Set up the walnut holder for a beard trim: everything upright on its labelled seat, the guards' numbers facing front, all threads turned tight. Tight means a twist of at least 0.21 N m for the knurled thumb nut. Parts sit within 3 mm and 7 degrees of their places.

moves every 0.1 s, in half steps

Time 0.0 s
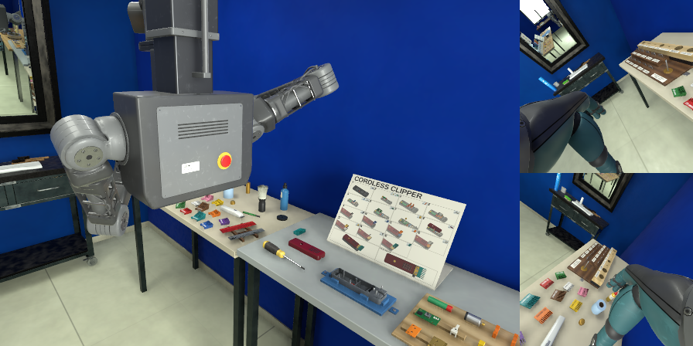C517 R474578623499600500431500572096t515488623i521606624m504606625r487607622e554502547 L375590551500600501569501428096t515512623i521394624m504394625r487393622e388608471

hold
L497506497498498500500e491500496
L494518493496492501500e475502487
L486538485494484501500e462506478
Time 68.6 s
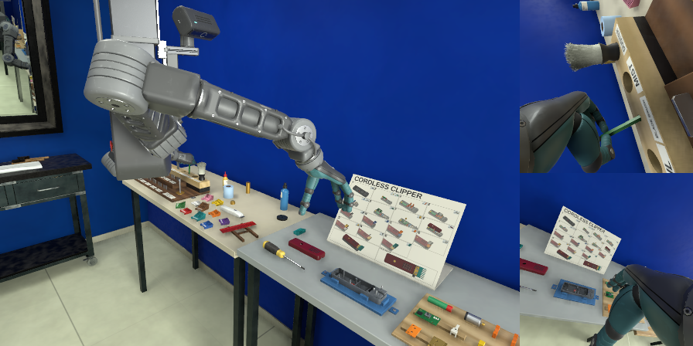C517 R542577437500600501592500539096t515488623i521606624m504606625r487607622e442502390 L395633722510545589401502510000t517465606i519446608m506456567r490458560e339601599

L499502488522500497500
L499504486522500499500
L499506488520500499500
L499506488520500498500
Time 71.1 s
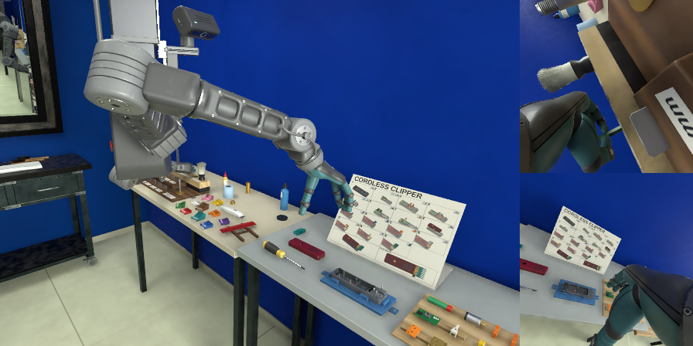C517 R542577437500600501592500539096t515488623i521606624m504606625r487607622e442502390 L394640718510523597401498510000t517466606i519446608m506456567r490458560e351612588

Lt500509500i499488499m500500501r500500501
Lt500505501m500500502r500501504
Lt500502500i499494500m500499503r500501505
Lm500501505r500501504
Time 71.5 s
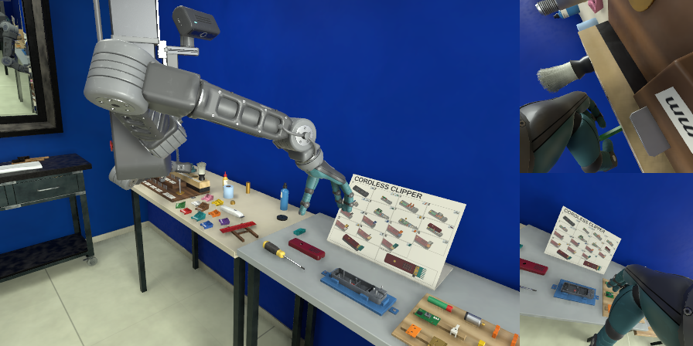C517 R542577437500600501592500539096t515488623i521606624m504606625r487607622e442502390 L394640718510523597401498510012t517472607i518434608m506455569r490459563e351612588

Lt501500499
Lm500501503r500500501
L499500496
L500498490
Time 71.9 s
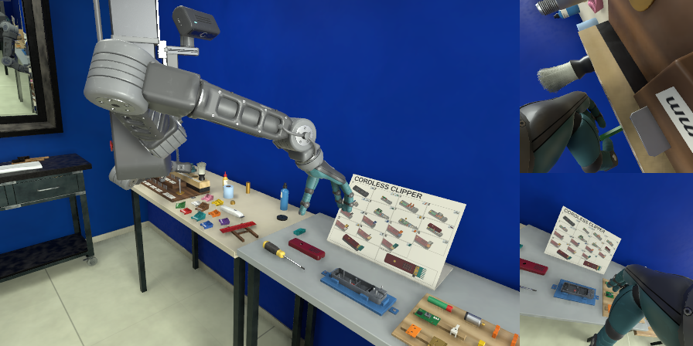C517 R542577437500600501592500539096t515488623i521606624m504606625r487607622e442502390 L394640717510523597401498510011t518472606i517434608m506457574r490460566e351612588

L499494478
L499486467
L502470463498500498500
L507446470493502497500
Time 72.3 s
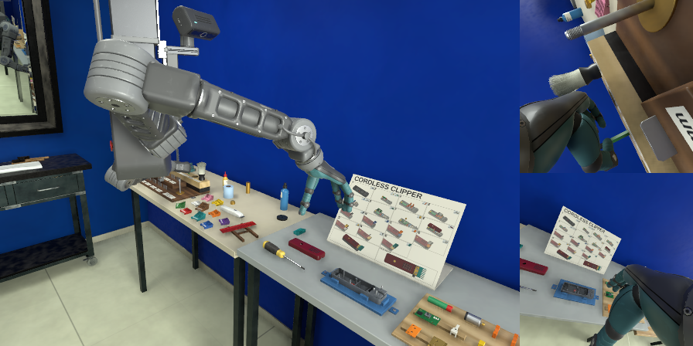C517 R542577437500600501592500539096t515488623i521606624m504606625r487607622e442502390 L394637711510524597401498510011t518472606i517434608m506457574r490459566e348611582

L514422480491504498500
L523406491489506496500e431452520
L533410492484506493500
L545428492477508491500
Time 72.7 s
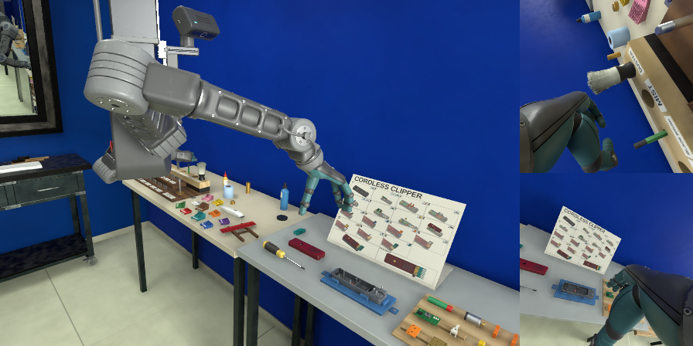C517 R542577437500600501592500539096t515488623i521606624m504606625r487607622e442502390 L399620708514531594401502514011t518472606i517434608m506457574r490459566e335602585

L554450492473508490500
L561470490469510489500
L567484489468512487500
L565492489468512487500
